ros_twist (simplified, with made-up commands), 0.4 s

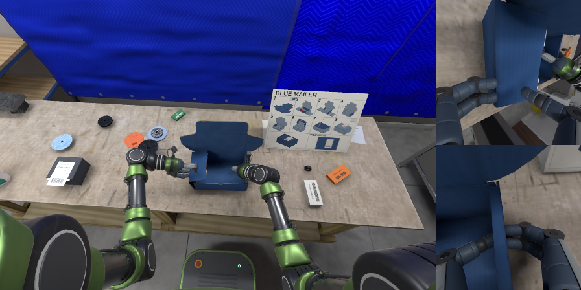R 540 -113 916, 56 -11 -82, -4 -99 10, 4, tips 0 -19 128, 12 2 128, -12 2 128. L 460 130 994, 8 -63 -78, -4 -78 62, 34, tips 0 27 129, 12 -24 128, -12 -23 127. Base. Head 3 57. Camera 97 5 1793, 54 3 -84, 5 -100 0

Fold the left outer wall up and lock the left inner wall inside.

right_twist: {linear: {x: -0.001, y: -0.002, z: 0.001}, angular: {x: 0.00, y: 0.00, z: 0.00}}
right_gripper: {position: 0.000}
right_thumb: {thumb_x: 0.000, thumb_y: 0.000, thumb_z: 0.000}
right_index: {index_x: 0.000, index_y: 0.000, index_z: 0.000}
right_middle: {middle_x: 0.000, middle_y: 0.000, middle_z: 0.000}
left_twist: {linear: {x: 0.001, y: -0.006, z: 0.000}, angular: {x: 0.05, y: -0.02, z: 0.00}}
left_gripper: {position: 0.044}
left_thumb: {thumb_x: 0.000, thumb_y: 0.000, thumb_z: 0.000}
left_index: {index_x: 0.000, index_y: -0.006, index_z: 0.001}
left_middle: {middle_x: 0.000, middle_y: -0.012, middle_z: 0.005}
cmd_vel: {linear: {x: 0.000, y: 0.000}, angular: {z: 0.000}}
head: {pan: 0.00, tilt: 0.00}
